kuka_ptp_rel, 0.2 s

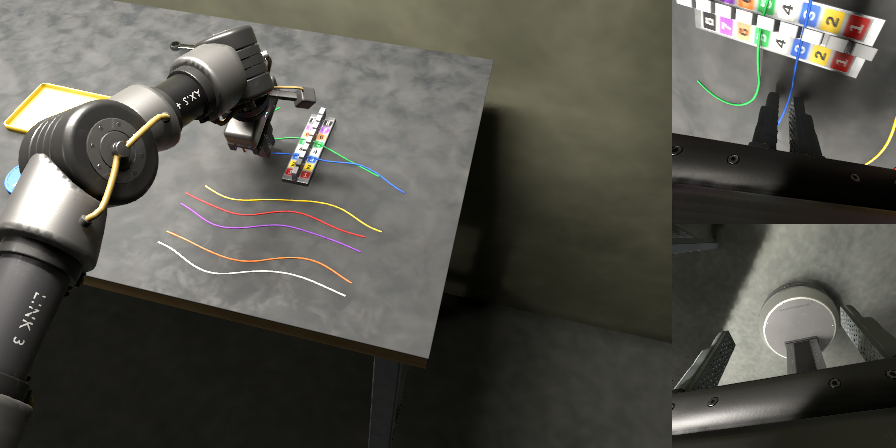R joints 131 0 -106 96 -69 39 -172, 457 0 991, 0 0 -100, 0 -100 0, 110. L joints -62 133 13 43 -44 39 54, 580 756 874, 22 22 -95, -67 -67 -31, 12. Torso joints 578. Camera 308 15 1602, 30 57 -77, 87 -49 -1

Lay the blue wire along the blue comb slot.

L: PTP_REL {A1 -0.03, A2 -0.02, A3 0.01, A4 -0.05, A5 0.02, A6 0.03, A7 -0.02}
